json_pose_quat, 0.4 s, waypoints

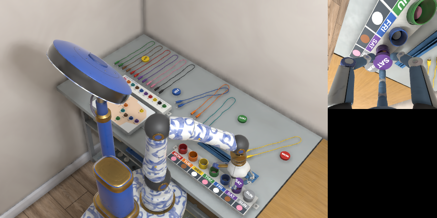R 285 -251 80, 8 -11 -99, 99 13 7, 41, tips 0 -27 146, 25 14 146, -25 15 146. Base. Camera -616 -625 1487, 52 46 -73, 68 -74 2
{"arm": {"position": [0.285, -0.251, 0.080], "rotation": [0.066, 0.658, 0.750, -0.012], "gripper": 0.041, "thumb": [0.000, -0.027, 0.146], "index": [0.025, 0.014, 0.146], "middle": [-0.025, 0.015, 0.146]}, "base": [0.000, 0.000, 0.000]}

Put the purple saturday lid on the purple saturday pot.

{"arm": {"position": [0.285, -0.250, 0.062], "rotation": [0.070, 0.658, 0.750, -0.017], "gripper": 0.026, "thumb": [0.000, -0.015, 0.142], "index": [0.010, 0.005, 0.140], "middle": [-0.010, 0.006, 0.139]}}
